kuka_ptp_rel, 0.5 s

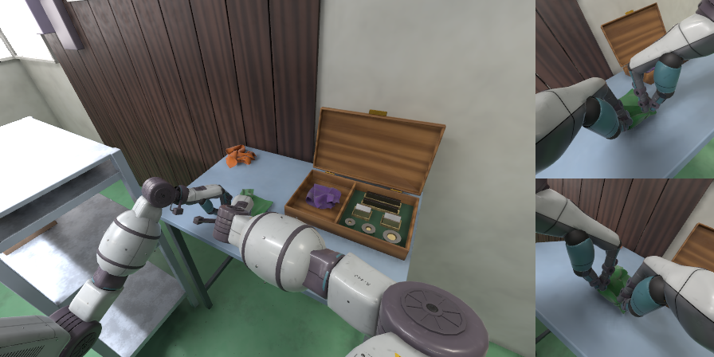R joints 99 26 -98 105 23 -57 90, 734 136 898, 18 25 -95, 94 24 24, 0, tips 17 54 152, 31 63 155, 6 71 152. L joints 39 16 1 112 35 -76 -3, 733 210 899, 18 -25 -95, -94 25 -25, 0, tips 17 -55 151, 31 -59 154, 6 -73 152. Torso joints 475. Base. Camera 289 -304 1554, 65 45 -61, 52 -85 -8

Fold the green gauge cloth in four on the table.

R: PTP_REL {A1 -0.44, A2 -0.03, A3 0.03, A4 0.50, A5 -0.52, A6 -0.78, A7 0.33}
L: PTP_REL {A1 -0.73, A2 0.08, A3 0.21, A4 0.57, A5 0.18, A6 -0.03, A7 0.16}
